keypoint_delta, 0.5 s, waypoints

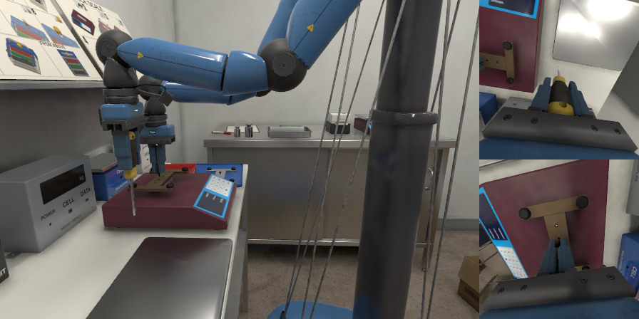R -235 230 815, 0 100 0, -100 0 7, 8. L -237 158 610, 0 100 0, -7 0 -100, 32. Base. Camera 363, 0 25 97, 100 1 0

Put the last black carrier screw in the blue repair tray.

R589504667491500499507500498 L500500500503499533498499468 B500500500
